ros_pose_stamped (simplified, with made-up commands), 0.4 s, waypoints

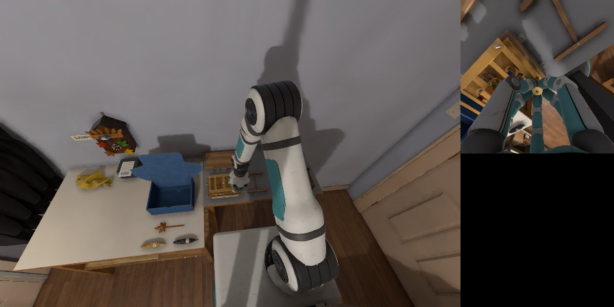R 459 82 966, 0 0 -100, -100 4 0, 17, tips 0 -16 147, 16 -5 146, 10 14 147, -10 13 147, -15 -5 147. Base. Camera 18 179 1829, 62 -7 -78, -11 -99 0
pose: {position: {x: 0.4592, y: 0.0820, z: 0.9656}, orientation: {x: -0.694, y: 0.720, z: -0.001, w: 0.001}}
gripper: {position: 0.0170}
thumb: {thumb_x: 0.0000, thumb_y: -0.0161, thumb_z: 0.1465}
index: {index_x: 0.0162, index_y: -0.0052, index_z: 0.1465}
middle: {middle_x: 0.0099, middle_y: 0.0136, middle_z: 0.1465}
ring: {ring_x: -0.0096, ring_y: 0.0134, ring_z: 0.1469}
little: {little_x: -0.0151, little_y: -0.0050, little_z: 0.1471}
base: {forward: 0.0000, left: 0.0000, turn_left: 0.000}

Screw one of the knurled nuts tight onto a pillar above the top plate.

pose: {position: {x: 0.4590, y: 0.0824, z: 0.9654}, orientation: {x: -0.440, y: 0.898, z: -0.002, w: 0.000}}
gripper: {position: 0.0001}
thumb: {thumb_x: 0.0000, thumb_y: -0.0115, thumb_z: 0.1453}
index: {index_x: 0.0110, index_y: -0.0032, index_z: 0.1450}
middle: {middle_x: 0.0067, middle_y: 0.0096, middle_z: 0.1452}
ring: {ring_x: -0.0056, ring_y: 0.0084, ring_z: 0.1448}
little: {little_x: -0.0088, little_y: -0.0033, little_z: 0.1450}
base: {forward: 0.0000, left: -0.0001, turn_left: 0.000}
